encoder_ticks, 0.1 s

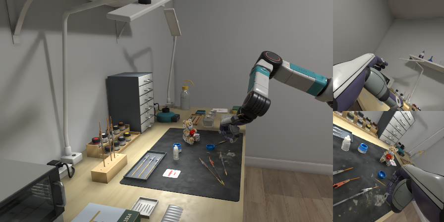R joints -40 141 45 96 84 -98 134, 600 -347 55, -1 -10 -99, 1 -99 10, 0, tips 17 41 102, 20 51 102, 7 33 70, -8 29 64, -17 31 57. L joints 65 17 -9 136 29 -76 85, 563 70 352, 50 -86 -11, -81 -41 -41, 93, tips 15 10 122, 21 -103 119, 4 -105 123, -13 -106 119, -28 -101 98. Torso joints 154. Camera 1250 388 440, -44 -86 -25, -89 46 -3
1596,3647,2556,3144,3007,934,3575,0,17,41,102,20,51,102,7,33,70,-8,29,64,-17,31,57,2792,2244,1946,3592,2380,1187,3010,93,15,10,122,21,-103,119,4,-105,123,-13,-106,119,-28,-101,98,154

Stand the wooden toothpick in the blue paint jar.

1611,3650,2537,3161,2954,956,3498,0,19,48,99,21,45,97,7,33,70,-8,29,63,-16,31,58,2791,2245,1947,3592,2380,1188,3010,93,15,10,122,21,-103,119,4,-105,123,-13,-106,119,-28,-101,98,154
